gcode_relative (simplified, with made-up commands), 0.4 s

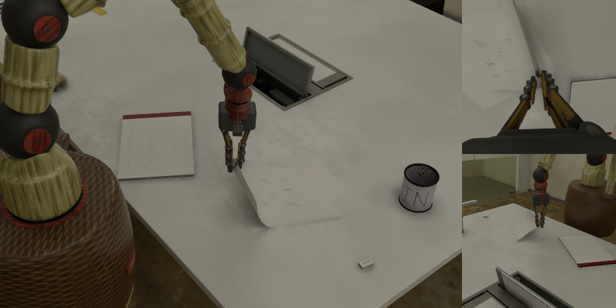R 395 349 81, -5 -1 -100, -98 -19 5, 11. Camera 577 -914 1165, -12 76 -64, 99 14 -1

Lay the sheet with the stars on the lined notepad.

G91 G1 X6.1 Y-1.4 Z17.9 A0.0 B0.0 C0.0 S10.8
